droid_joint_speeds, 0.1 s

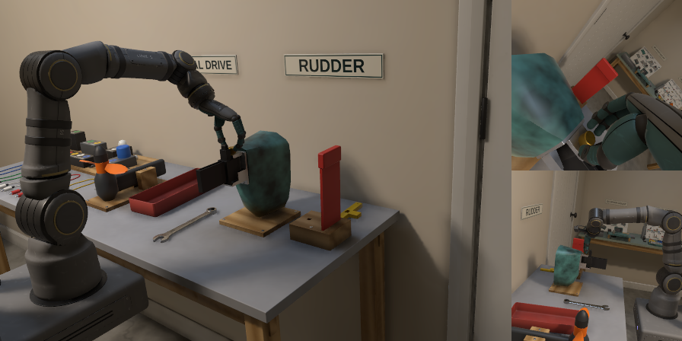R joints -8 6 -6 97 -40 75 93, 463 -98 220, 3 -4 -100, 14 -99 4, 22, tips 12 22 104, 20 56 105, 5 57 105. Torso joints 457. Base. Camera -325 -903 522, 70 65 -31, 66 -75 -9

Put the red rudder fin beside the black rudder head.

[0.10, 0.04, -0.08, -0.28, -0.01, 0.07, -0.19, 0.60, 0.010, -0.016, 0.000, 0.000, 0.021, 0.000, 0.000, 0.009, 0.000, 0.000, 0.000, 0.000, 0.00]
